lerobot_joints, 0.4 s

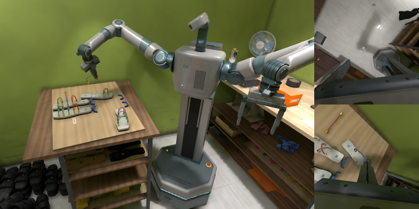R joints 35 116 -52 108 96 -98 103, 198 -726 216, -45 -15 -88, -87 30 39, 3. L joints -21 128 28 117 122 -76 39, 472 381 319, 0 0 -100, 0 -100 0, 128. Torso joints 682. Base. Camera 1315 276 833, -79 -34 -51, -42 91 4
{"right_j1.pos": 34.9, "right_j2.pos": 116.0, "right_j3.pos": -51.7, "right_j4.pos": 107.6, "right_j5.pos": 96.5, "right_j6.pos": -97.5, "right_j7.pos": 102.9, "right_grip.pos": 2, "left_j1.pos": -21.2, "left_j2.pos": 127.6, "left_j3.pos": 27.7, "left_j4.pos": 117.2, "left_j5.pos": 122.2, "left_j6.pos": -76.1, "left_j7.pos": 39.3, "left_grip.pos": 100, "t1.pos": 682.0, "forward.pos": 0.0, "left.pos": 0.0, "turn_left.pos": 0.0}

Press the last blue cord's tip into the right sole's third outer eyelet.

{"right_j1.pos": 32.9, "right_j2.pos": 115.5, "right_j3.pos": -57.7, "right_j4.pos": 119.2, "right_j5.pos": 82.3, "right_j6.pos": -88.8, "right_j7.pos": 121.5, "right_grip.pos": 0, "left_j1.pos": -21.2, "left_j2.pos": 127.6, "left_j3.pos": 27.7, "left_j4.pos": 117.2, "left_j5.pos": 122.2, "left_j6.pos": -76.1, "left_j7.pos": 39.3, "left_grip.pos": 100, "t1.pos": 681.9, "forward.pos": 0.1, "left.pos": -0.1, "turn_left.pos": 0.0}
